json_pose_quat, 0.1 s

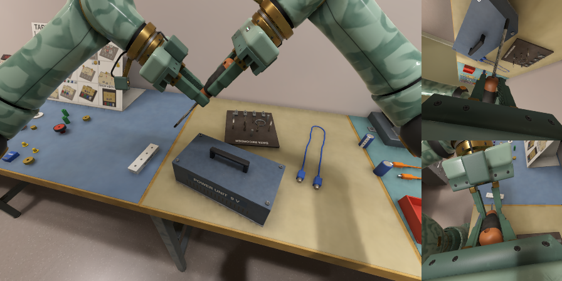R 545 -8 1091, 0 66 -75, 100 0 0, 33. L 545 17 1065, -1 -71 -71, 100 -1 0, 26. Base. Head 0 43. Camera 204 0 1255, 73 0 -68, 0 -100 0
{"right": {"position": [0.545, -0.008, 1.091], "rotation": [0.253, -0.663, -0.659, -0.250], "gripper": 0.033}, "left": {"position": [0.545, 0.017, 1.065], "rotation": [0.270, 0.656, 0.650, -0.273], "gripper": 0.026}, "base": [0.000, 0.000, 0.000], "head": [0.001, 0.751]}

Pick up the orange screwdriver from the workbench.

{"right": {"rotation": [0.253, -0.662, -0.659, -0.250], "gripper": 0.000}, "left": {"rotation": [0.270, 0.655, 0.650, -0.274], "gripper": 0.049}}
